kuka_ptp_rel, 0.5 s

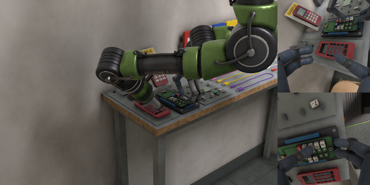R joints -54 -1 85 -38 -69 -107, 370 67 25, 0 0 -100, -99 17 -1, 40, tips 0 -29 129, 12 28 131, -12 28 130. L joints 33 -11 94 32 -110 -45, 396 221 84, 55 -66 -52, -80 -24 -55, 40, tips 0 29 130, 12 -28 131, -12 -28 131. Torso joints 775. Base. Camera -349 811 534, 72 -54 -42, -61 -79 -3

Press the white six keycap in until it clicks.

R: PTP_REL {A1 -0.12, A2 0.76, A3 -3.10, A4 -0.73, A5 1.30, A6 2.30}
R: GRIP(40.2)
L: PTP_REL {A1 0.02, A2 0.10, A3 -0.10, A4 0.01, A5 -0.05, A6 0.01}
